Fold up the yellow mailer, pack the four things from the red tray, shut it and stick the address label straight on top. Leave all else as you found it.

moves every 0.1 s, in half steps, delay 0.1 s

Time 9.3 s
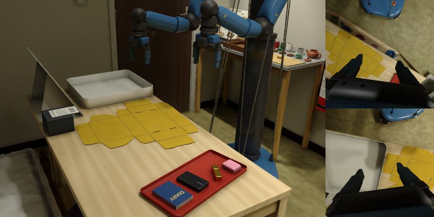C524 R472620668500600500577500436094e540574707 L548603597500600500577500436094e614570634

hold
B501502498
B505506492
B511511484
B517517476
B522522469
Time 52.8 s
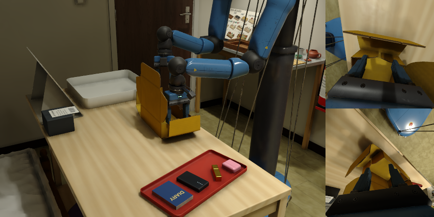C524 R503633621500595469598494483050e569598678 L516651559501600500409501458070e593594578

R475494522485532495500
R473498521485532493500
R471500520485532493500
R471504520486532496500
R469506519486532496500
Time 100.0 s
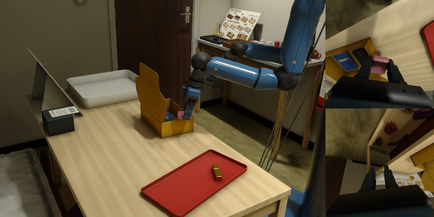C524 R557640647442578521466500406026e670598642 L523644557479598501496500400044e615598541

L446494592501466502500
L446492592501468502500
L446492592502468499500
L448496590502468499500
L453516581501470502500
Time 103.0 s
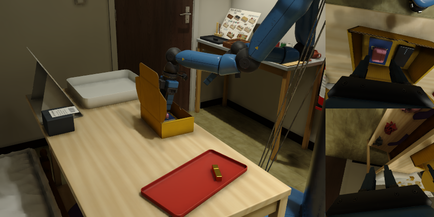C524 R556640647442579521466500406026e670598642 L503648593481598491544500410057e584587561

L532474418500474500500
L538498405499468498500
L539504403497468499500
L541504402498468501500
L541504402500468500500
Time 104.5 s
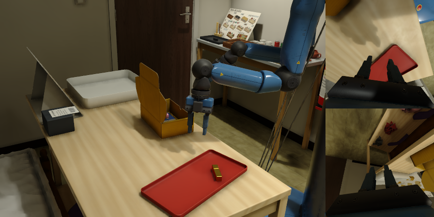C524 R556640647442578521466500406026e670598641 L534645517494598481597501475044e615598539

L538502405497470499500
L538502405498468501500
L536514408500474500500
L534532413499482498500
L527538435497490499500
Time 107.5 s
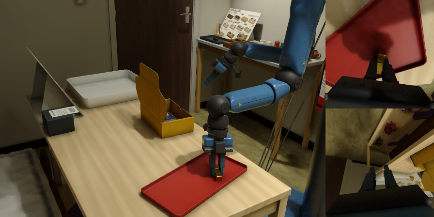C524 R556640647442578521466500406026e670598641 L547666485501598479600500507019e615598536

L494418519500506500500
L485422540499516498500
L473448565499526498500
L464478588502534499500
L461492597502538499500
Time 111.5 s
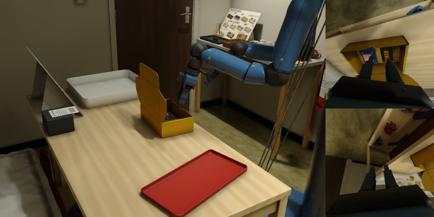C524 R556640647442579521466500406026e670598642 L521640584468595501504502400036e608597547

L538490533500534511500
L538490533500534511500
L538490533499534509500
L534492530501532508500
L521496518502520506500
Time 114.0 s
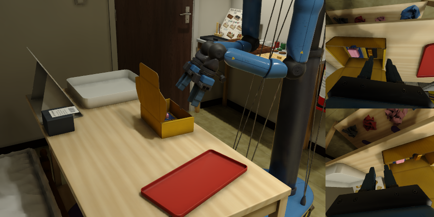C524 R519640624441578482529500404026e617598686 L532637568459591488528500404036e634599575

B512474547
B509480537
B506486526
B503492515
hold
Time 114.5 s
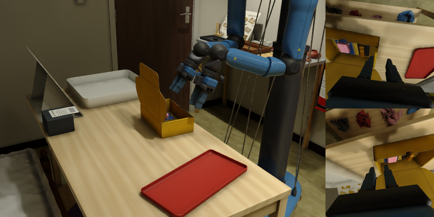C524 R513640616444579473543500410026e599598692 L534637563462591482542500409036e634599585

hold
hold
hold
hold
R483492508498484504510 L492486494498516499500
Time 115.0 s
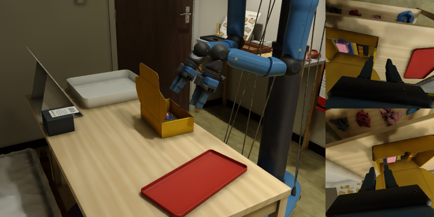C524 R514640615444578473543500410026e598598692 L535637562462591482542500409036e634599586

R470482512497470505500 L486472487496530498500
R466478515497464505500 L486466482494536499500
R466478515495464506500 L486468483494538499500
R466478515495464506500 L485468484495536497500
R466478515497464507500 L483468483495536497500
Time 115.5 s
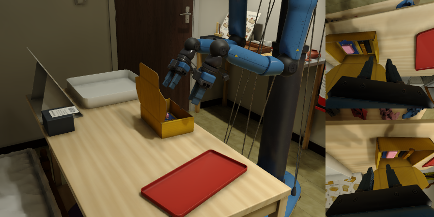C524 R506635619451575455567499426036e600598691 L531629558458590490514496401036e630598585

R465480514497464507500 L483468483495536497500
R465480514497464507500 L485468484495536497500
R466480515497464507500 L485468484494536499500
R466480515497464505500 L483468483494536499500
R466480515497464505500 L483470483495536497500
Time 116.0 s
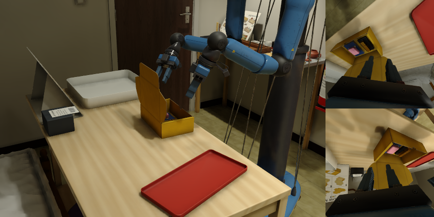C524 R497630623465570438588502452036e594599685 L527620554458591500479490403036e622597581

R465480513497464505500 L482470483495536497500
R464482510497464505500 L482472483497536496500
R464484507497464505500 L479474484497536496500
R464486505498464504500 L474478484495536496500
R464486501498464504500 L473480483495536496500
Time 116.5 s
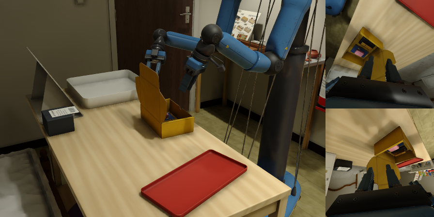C524 R487625626485567427599506485036e576597681 L521613549462592510447487416036e610594574

R460488495499462502500 L470482484496536494500
R458492491500462500500 L466488484497534492500
R458498485501464498500 L461494484498534490500
R456502480501464498500 L457498484498534490500
R456502475503464497500 L454500485498534490500
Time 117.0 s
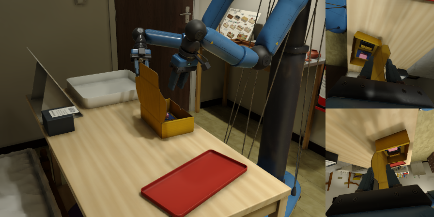C524 R476623623511566426598506521036e551589678 L512610545474595518421490439036e595586566

R459500474504466497500 L457502484498534490500
R474502479503476499500 L471506491499524493500
R491506487503488499500 L484508497500512496500
R501506494
hold
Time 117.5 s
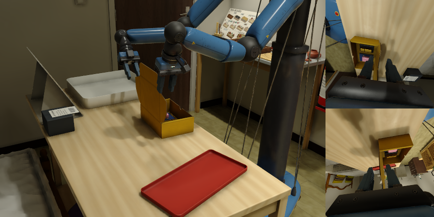C524 R468624618529567432591504542036e530574673 L503612542486596522409496458036e582576561

R502498501
hold
hold
hold
R500500500
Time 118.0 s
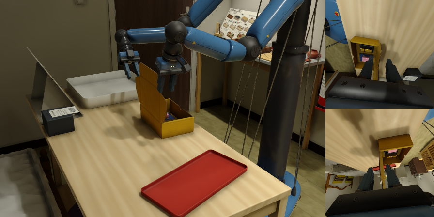C524 R468624618529567432591504542036e529574672 L503611542486596522409496458036e582576561

R500500500 L501500498
hold
hold
hold
R508514482501500498500 L497522505501500498500
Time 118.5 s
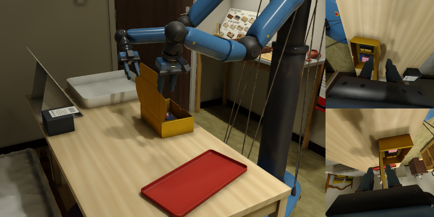C524 R468624618529567432591504542036e529573672 L503611542485596522409496458036e582576561

R516530466502500496500 L495546511503500495500
R520536461503500495500 L496554514503500495500
R519534465503500495500 L495548511503500495500
R510520478 L498530508
R503504493501502498500
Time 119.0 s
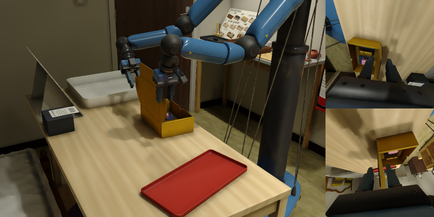C524 R472632609532567433591499542036e529572668 L502623545490597524409501458036e581576562

hold
R502500501500500500464 L502498501500500500464
hold
hold
hold
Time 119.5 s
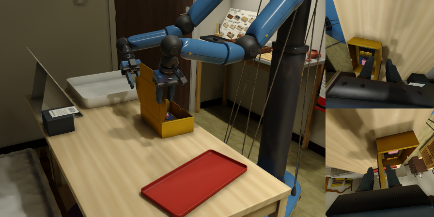C524 R472632609532567433591499542035e529572668 L502623545490597524409501458036e581576562

L500500500
hold
hold
hold
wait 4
R501496503 L501498503
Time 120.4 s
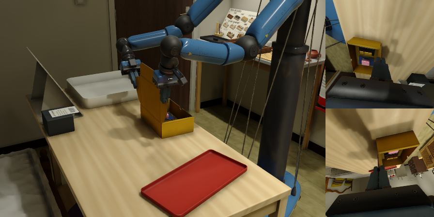C524 R472632609532567433591499542006e529572668 L502623545490597524409501458002e581576562

hold
hold
hold
R506498501499516502500 L505498503499484502500
R512498503498532504500 L510498507498468504500
R520500505496538503500 L514498509498462504500
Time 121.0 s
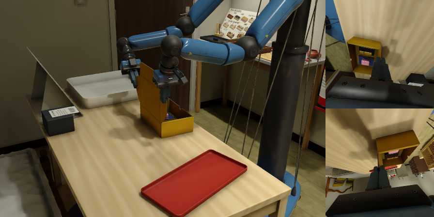C524 R472632609528567432593499537006e532575669 L502623545488596524411501454002e582577563

R520498505497538501500 L514498509499462502500
R519498502497538501500 L511500510499462502500
R516500499497538501500 L509502509499462502500
R517500497497538501500 L509502509500462500500
R517500497497538501500 L508500511500462500500
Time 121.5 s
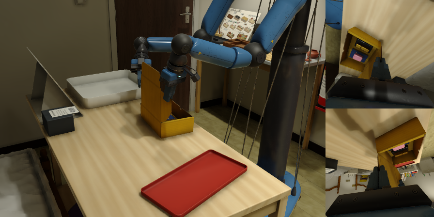C524 R477632611500566425600502502006e554590674 L506623547478596516433498425002e591584567

R517500497497536501500 L508500512499462502500
R515500496496536503500 L508500512499462502500
R516500494498538504500 L506500511501462503500
R516500494499538502500 L506502511501464503500
R514500493497538501500 L503502512501464503500
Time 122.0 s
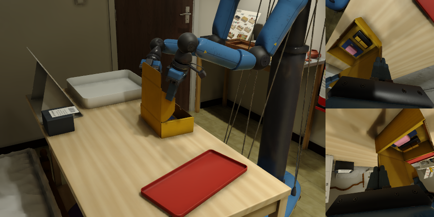C524 R481632610473565429594503467006e572596678 L508623550472596508465497406002e597588572

R512500492497538501500 L503500512501462503500
R513500491497538501500 L502500514501462503500
R513502491497538501500 L502500514501462503500
R513502491497536501500 L500500513501464503500
R511500490497536501500 L500502513501464503500
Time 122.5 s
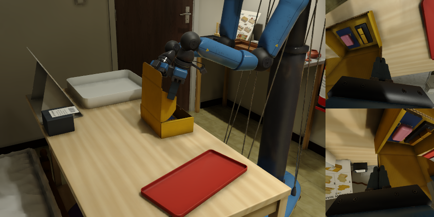C524 R484632608449563442576502435006e585598680 L509624553469595497500497400002e600591576

R511500490497538501500 L500502513501462503500
R510500487497538501500 L501500512503462504500
R510502487494536504500 L503502512501464507500
R513506491491534509500 L507504514499466513500
R516508494488530516500 L512508517495472520500
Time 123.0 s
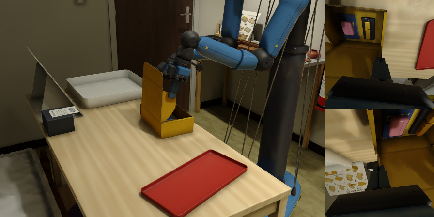C524 R487633606430560462548500412006e588598681 L509624556469594487536499407002e602592579

R518512499487524523500 L518512517493478525500
R518514504485512528500 L524516515490488531500
R519518507485504533500 L526520514487496533500
R516518508487498532500 L525520512484502530500
R513516506489494528500 L521520507484508526500
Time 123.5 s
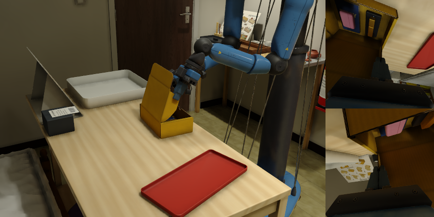C524 R491636606413537469532497405006e592599685 L514628560449582473551503414002e621597584

R510516507493492525500 L520520505485510522500
R507516508495492524500 L518520504486510520500
R506516507495490524500 L516518503484510519500
R505512504496492518500 L514514504489506515500
R504504502 L507504503495502506500
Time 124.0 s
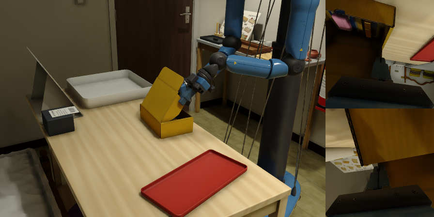C524 R494641608409512460541499409006e593599686 L519633562431564467543501410002e639599586

hold
hold
L498500499500500500514
hold
L500500500
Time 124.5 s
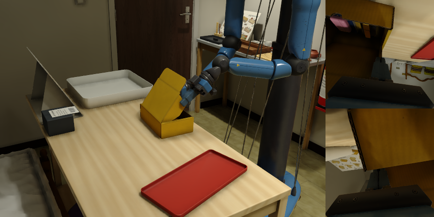C524 R494642608410509458542500409006e593599686 L520634562429562467542500409002e641598586

hold
L502500501500500500514
L520482505498502499500
L550454512497506497500
L556446502493514492500
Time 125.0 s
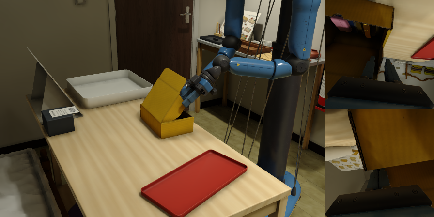C524 R494642608410509458542500409006e593599686 L521632563429562467542499409030e643598586

L542458480488522488500
L528466464485526484500
L520470463483528483530
L513468468482528483500
L506466474482528483500
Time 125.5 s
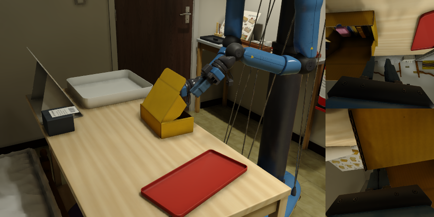C524 R494642608410509458542500409006e593599686 L532621558430567474522485404030e650598589

L493466481483528483500
L484464488483528483500
L477462494482526483500
L472460498484526482500
L470462504484528482500
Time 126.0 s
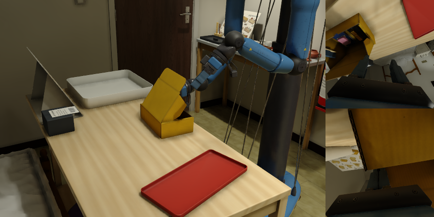C524 R494642608410509458542500409006e593599686 L530611553435574480492468406060e638599587

L468466507483528483500
L468474512483528483500
L468480516483528483500
L468486522483528483500
L469492530483526483500
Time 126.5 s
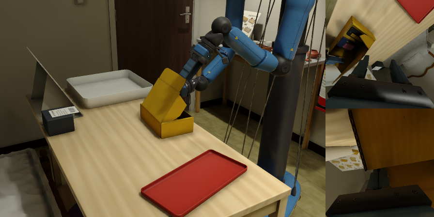C524 R494642608410509458542500409006e593599686 L521603556443581484462457418060e621597582

L468500536483526483500
L468506540484528482500
L468510545484528482500
L468512545483528483500
L467512547483528483500
